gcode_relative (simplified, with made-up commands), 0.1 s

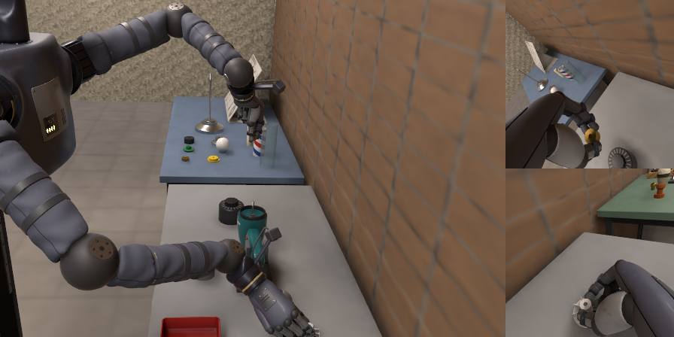R 701 -148 25, 65 27 -71, 38 -93 0, 5, tips 15 32 125, 15 62 126, 7 43 74, -10 40 66, -22 39 60. L 537 318 276, 0 0 -100, -24 -97 0, 13, tips 15 -33 124, 23 -60 124, 7 -62 125, -10 -43 56, -22 -42 51. Camera 612 -1001 735, -5 92 -39, 100 8 5

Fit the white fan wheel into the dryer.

T1 G91 G1 X0.0 Y0.0 Z0.0 A0.0 B0.0 C0.0 S0.0
T1 M100 (thumb) 0.5 4.0 -1.5
T1 M100 (index) 0.4 -3.6 -1.0
T1 M100 (middle) 0.0 0.0 -1.6
T1 M100 (ring) 0.0 0.0 -1.6
T1 M100 (little) 0.4 0.0 -1.0
T2 G91 G1 X0.0 Y0.0 Z0.0 A0.0 B0.0 C0.0 S0.3
